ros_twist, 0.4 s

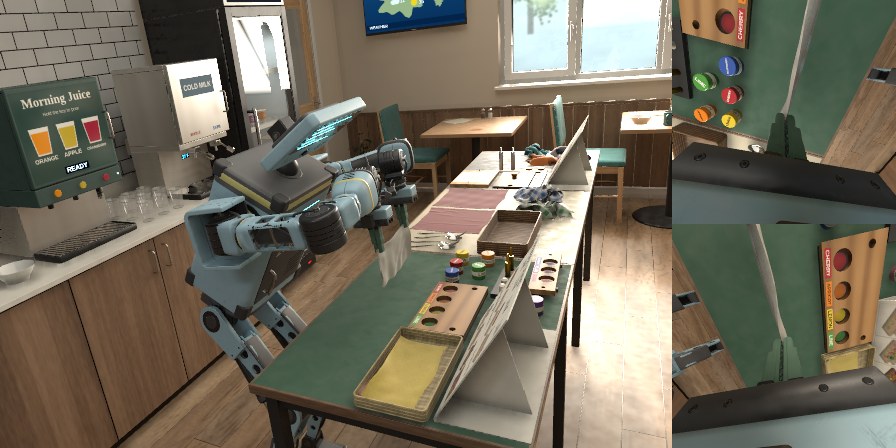R 397 13 180, 13 -1 -99, 99 1 13, 2. L 398 219 181, 13 0 -99, -99 1 -13, 2. Base. Camera 995 -1291 769, -46 82 -33, 89 45 -12

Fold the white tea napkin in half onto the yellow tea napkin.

right_twist: {linear: {x: 0.000, y: 0.000, z: 0.000}, angular: {x: 0.00, y: 0.00, z: 0.00}}
right_gripper: {position: 0.000}
left_twist: {linear: {x: 0.000, y: 0.000, z: 0.000}, angular: {x: 0.00, y: 0.00, z: 0.00}}
left_gripper: {position: 0.000}
cmd_vel: {linear: {x: 0.002, y: -0.166}, angular: {z: -0.005}}
